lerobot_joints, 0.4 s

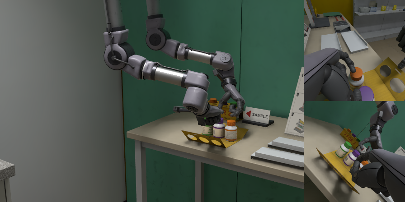R joints -1 0 80 54 -76 -98, 364 -109 86, 10 26 -96, 9 96 27, 0, tips 33 78 94, 26 109 121, 5 40 64, -11 37 59, -27 36 54. L joints 2 -7 77 36 -63 -23, 406 73 95, -30 -47 -83, -91 39 11, 23, tips 15 -20 109, 23 -72 110, 5 -44 74, -11 -40 66, -27 -37 59. Torso joints 757. Base. Camera 717 -1825 676, -31 92 -26, 95 31 -2
{"right_j1.pos": -1.2, "right_j2.pos": 0.0, "right_j3.pos": 80.2, "right_j4.pos": 53.8, "right_j5.pos": -75.7, "right_j6.pos": -98.0, "right_grip.pos": 0, "right_thumb_x.pos": 32.7, "right_thumb_y.pos": 78.2, "right_thumb_z.pos": 94.3, "right_index_x.pos": 26.4, "right_index_y.pos": 109.4, "right_index_z.pos": 121.4, "right_middle_x.pos": 5.0, "right_middle_y.pos": 40.1, "right_middle_z.pos": 63.8, "right_ring_x.pos": -11.2, "right_ring_y.pos": 37.2, "right_ring_z.pos": 59.2, "right_little_x.pos": -26.8, "right_little_y.pos": 36.1, "right_little_z.pos": 54.2, "left_j1.pos": 2.1, "left_j2.pos": -6.7, "left_j3.pos": 77.2, "left_j4.pos": 35.6, "left_j5.pos": -63.1, "left_j6.pos": -23.1, "left_grip.pos": 24, "left_thumb_x.pos": 15.4, "left_thumb_y.pos": -20.2, "left_thumb_z.pos": 108.6, "left_index_x.pos": 23.2, "left_index_y.pos": -72.2, "left_index_z.pos": 110.0, "left_middle_x.pos": 5.0, "left_middle_y.pos": -43.8, "left_middle_z.pos": 74.0, "left_ring_x.pos": -11.3, "left_ring_y.pos": -40.3, "left_ring_z.pos": 65.7, "left_little_x.pos": -27.0, "left_little_y.pos": -37.5, "left_little_z.pos": 59.3, "t1.pos": 757.1, "forward.pos": 0.0, "left.pos": 0.0, "turn_left.pos": 0.0}

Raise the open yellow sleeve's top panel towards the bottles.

{"right_j1.pos": -1.2, "right_j2.pos": 3.2, "right_j3.pos": 75.0, "right_j4.pos": 52.0, "right_j5.pos": -71.4, "right_j6.pos": -97.5, "right_grip.pos": 0, "right_thumb_x.pos": 32.9, "right_thumb_y.pos": 78.3, "right_thumb_z.pos": 94.3, "right_index_x.pos": 26.2, "right_index_y.pos": 109.3, "right_index_z.pos": 121.4, "right_middle_x.pos": 5.0, "right_middle_y.pos": 40.1, "right_middle_z.pos": 63.7, "right_ring_x.pos": -11.0, "right_ring_y.pos": 37.4, "right_ring_z.pos": 59.4, "right_little_x.pos": -26.6, "right_little_y.pos": 36.2, "right_little_z.pos": 54.2, "left_j1.pos": 4.6, "left_j2.pos": -6.5, "left_j3.pos": 70.7, "left_j4.pos": 40.2, "left_j5.pos": -63.0, "left_j6.pos": -27.5, "left_grip.pos": 24, "left_thumb_x.pos": 15.4, "left_thumb_y.pos": -20.2, "left_thumb_z.pos": 108.8, "left_index_x.pos": 23.2, "left_index_y.pos": -71.4, "left_index_z.pos": 110.0, "left_middle_x.pos": 5.0, "left_middle_y.pos": -43.9, "left_middle_z.pos": 74.0, "left_ring_x.pos": -11.5, "left_ring_y.pos": -40.4, "left_ring_z.pos": 65.6, "left_little_x.pos": -27.3, "left_little_y.pos": -37.6, "left_little_z.pos": 58.9, "t1.pos": 757.2, "forward.pos": -0.2, "left.pos": 0.0, "turn_left.pos": 0.0}
